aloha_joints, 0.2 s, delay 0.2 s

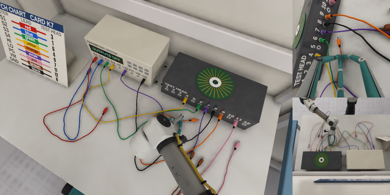R joints 117 57 -117 114 -132 70 90, 666 -309 13, 66 -26 -70, -65 26 -71, 0, tips 0 -5 200, 3 3 200, -6 0 200. Torso joints 255. Base. Camera 386 -288 724, 40 21 -89, 47 -88 0
[2.036, 0.990, -2.039, 1.986, -2.297, 1.224, 1.567, 0.00, 0.000, -0.005, 0.200, 0.003, 0.003, 0.200, -0.006, 0.000, 0.200, 0.255, 0.000, 0.000, 0.000]

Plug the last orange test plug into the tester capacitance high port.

[2.053, 1.038, -2.047, 2.115, -2.317, 1.291, 1.619, 0.04, 0.000, 0.008, 0.195, -0.010, -0.005, 0.194, 0.009, -0.005, 0.194, 0.255, 0.000, 0.000, 0.000]
